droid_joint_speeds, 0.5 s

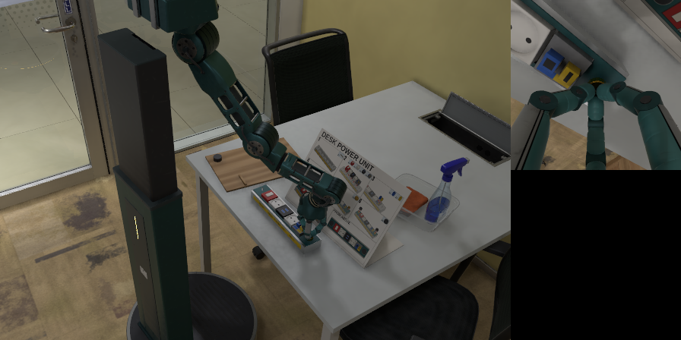R joints 61 30 42 17 -108 26, 288 -315 67, 0 0 -100, 5 -100 0, 4, tips 0 -10 153, 9 5 152, -9 5 152. Torso joints 815. Base. Camera -669 -1160 1323, 51 60 -62, 78 -63 2

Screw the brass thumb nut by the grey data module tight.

[0.16, -0.28, 0.43, 0.60, 0.38, 1.14, 0.97, 0.000, 0.000, -0.002, 0.000, 0.000, 0.000, 0.000, 0.000, 0.000, -0.001, 0.000, 0.000, 0.000]
